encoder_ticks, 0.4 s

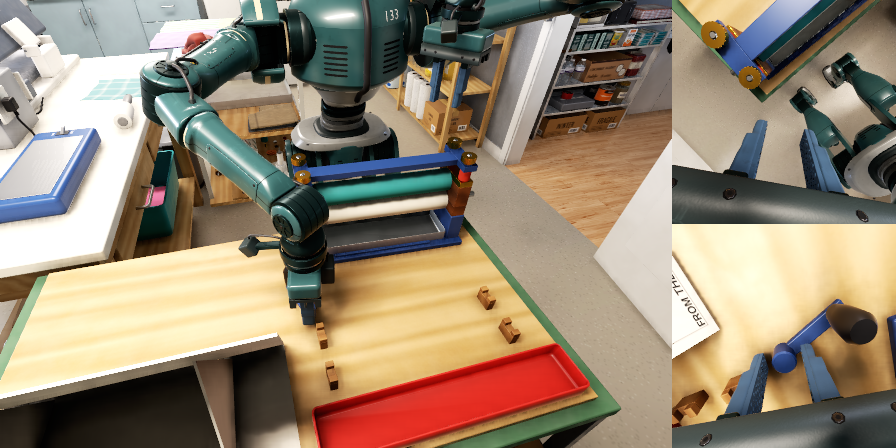R joints 91 33 -109 71 -83 73 139, 561 -223 34, 0 0 -100, -98 20 0, 36. L joints 113 37 -84 121 116 -97 -147, 324 105 275, 0 0 -100, -81 -59 0, 36. Torso joints 406. Base. Camera 934 -265 548, -73 18 -66, 25 97 -1
3083,2421,807,2859,1102,2877,3626,36,3337,2470,1095,3424,3372,941,372,36,406,0,0,2048

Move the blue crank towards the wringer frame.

3083,2423,808,2862,1101,2874,3626,14,3337,2471,1095,3424,3372,941,371,36,406,0,0,2048
